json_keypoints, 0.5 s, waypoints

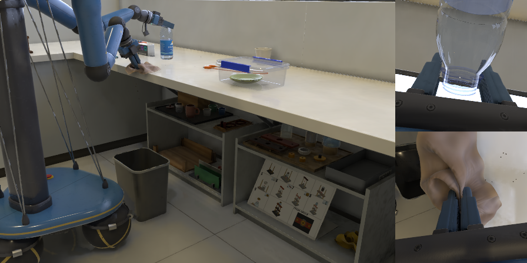R 486 -106 772, 44 -13 -89, 84 -28 46, 8. L 865 -30 937, 84 -42 -34, 44 90 0, 55. Base. Camera -976 -1330 1091, 81 49 -33, 52 -86 0
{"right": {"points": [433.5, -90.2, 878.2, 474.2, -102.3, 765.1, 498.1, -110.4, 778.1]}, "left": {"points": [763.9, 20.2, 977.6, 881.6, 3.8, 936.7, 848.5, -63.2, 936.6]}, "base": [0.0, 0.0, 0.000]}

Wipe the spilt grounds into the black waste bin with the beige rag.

{"right": {"points": [385.6, -69.1, 879.3, 426.6, -84.5, 766.9, 446.6, -92.0, 777.9]}, "left": {"points": [764.3, 20.1, 977.5, 881.4, 2.5, 936.7, 849.6, -61.9, 936.6]}, "base": [0.0, 0.2, 0.000]}
